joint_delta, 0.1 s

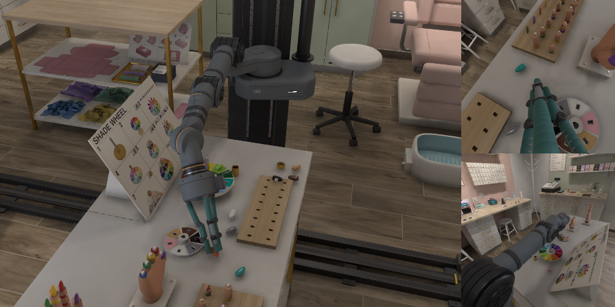R joints 59 -47 85 21 23 48 -99, 841 -167 42, 64 26 -73, 67 -65 36, 19. Torso joints 703. Base. Camera 1769 -139 985, -82 1 -57, 1 100 1

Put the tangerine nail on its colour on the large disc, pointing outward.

R623418489510520632310481 B500500500
